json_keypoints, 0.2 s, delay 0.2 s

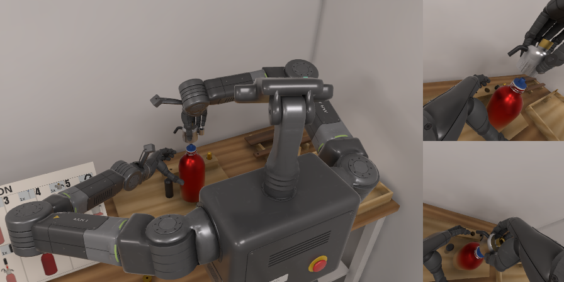R 467 -2 284, 1 0 -100, 92 -38 0, 39, tips 15 22 124, 21 76 125, 4 76 125, -12 69 121, -28 71 109. L 461 43 157, -15 -82 -56, -98 18 0, 96, tips 15 26 115, 21 -120 115, 4 -120 117, -13 -121 113, -28 -117 92. Base. Camera -443 359 1002, 71 -34 -61, -43 -90 1
{"right": {"points": [466.0, -2.3, 404.3, 439.3, 9.3, 284.2, 494.2, -13.3, 284.5], "thumb": [15.3, 21.6, 123.9], "index": [21.0, 76.1, 125.2], "middle": [3.9, 75.8, 125.3], "ring": [-12.3, 69.5, 121.4], "little": [-27.9, 71.1, 109.1]}, "left": {"points": [479.1, 140.7, 223.7, 404.1, 53.3, 156.6, 518.3, 32.4, 156.6], "thumb": [15.1, 26.3, 114.8], "index": [21.0, -120.0, 115.4], "middle": [3.9, -120.2, 116.7], "ring": [-12.5, -121.0, 112.6], "little": [-28.3, -117.3, 91.8]}, "base": [0.0, 0.0, 0.000]}

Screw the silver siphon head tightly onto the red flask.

{"right": {"points": [464.7, -4.8, 393.2, 443.6, 3.9, 273.3, 484.7, -13.4, 273.1], "thumb": [19.3, 60.4, 108.9], "index": [20.4, 51.8, 119.1], "middle": [4.1, 61.6, 121.0], "little": [-27.8, 70.9, 109.1]}, "left": {"points": [479.6, 87.3, 190.9, 404.9, -0.5, 124.0, 519.1, -20.9, 123.9], "thumb": [15.5, 25.9, 114.3], "index": [20.9, -120.2, 115.3], "middle": [3.9, -120.2, 117.4], "ring": [-12.6, -121.5, 112.4], "little": [-28.0, -117.4, 91.8]}, "base": [0.0, 0.2, 0.000]}
